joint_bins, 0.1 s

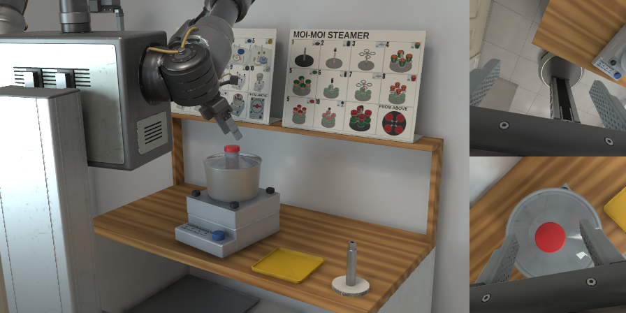R joints 120 -1 -128 115 -71 -1 61, 515 -151 321, 37 -34 -87, -67 -74 0, 75. L joints 143 16 -140 72 -84 56 125, 559 297 590, 0 0 -100, 0 -100 0, 110. Torso joints 924. Camera -965 -808 703, 88 39 -27, 39 -92 -3

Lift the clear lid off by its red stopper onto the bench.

122 127 125 125 129 123 129 174 128 128 128 128 128 128 128 255 128
